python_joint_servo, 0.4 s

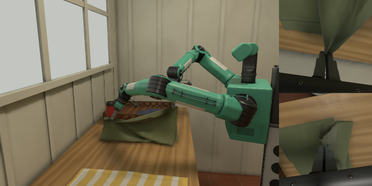R joints 128 9 -108 103 -55 73 -113, 456 62 213, 1 0 -100, -28 96 0, 2. L joints 110 24 -119 74 85 -63 68, 809 199 136, 48 14 -87, -28 96 0, 4. Torso joints 515. Base. Camera 70 1350 585, 42 -88 -21, -90 -43 -1
right.servo_j([2.240, 0.155, -1.884, 1.798, -0.955, 1.276, -1.976])
right.gripper.move(0.002)
left.servo_j([1.925, 0.422, -2.074, 1.283, 1.491, -1.096, 1.186])
left.gripper.move(0.004)
torso.move(0.515)
base.move(0.000, 0.000, 0.000)

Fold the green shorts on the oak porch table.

right.servo_j([2.199, 0.243, -1.960, 1.886, -1.037, 1.215, -1.996])
right.gripper.move(0.000)
left.servo_j([1.883, 0.362, -2.077, 1.238, 1.476, -1.077, 1.218])
left.gripper.move(0.000)
